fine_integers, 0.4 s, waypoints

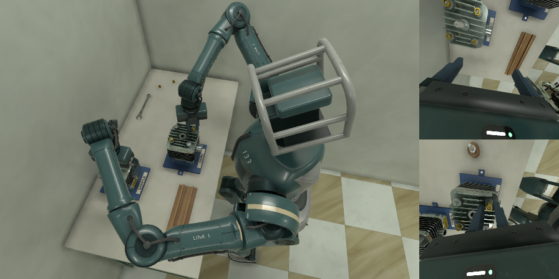R 339 -134 194, -1 0 -100, -94 -34 1, 23. L 510 132 277, 1 0 -100, -100 1 -1, 110. Base. Camera 165 432 1016, 10 -53 -84, -98 -20 1
33891,-13375,19420,25665,-18010,-65,2289,51025,13219,27697,-22064,22335,-82,11000,0,0,0

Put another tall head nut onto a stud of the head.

33886,-13374,20110,25706,-17948,-72,2529,51026,13214,27699,-22063,22334,-82,11000,-13,-10,-1
